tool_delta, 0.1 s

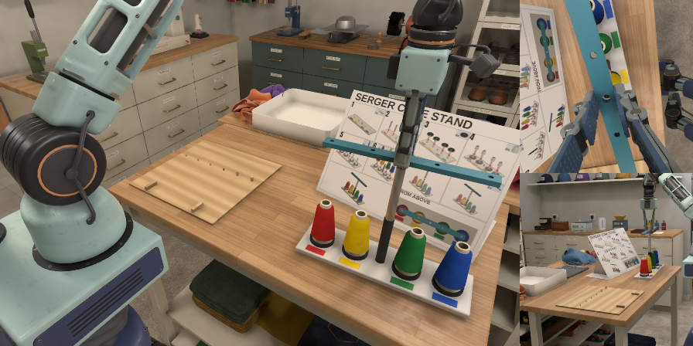R 249 307 535, 0 100 0, -52 0 -86, 23. Base. Camera 597, -1 54 84, 100 3 0

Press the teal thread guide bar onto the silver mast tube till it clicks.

R500500504500500500478 B500500500
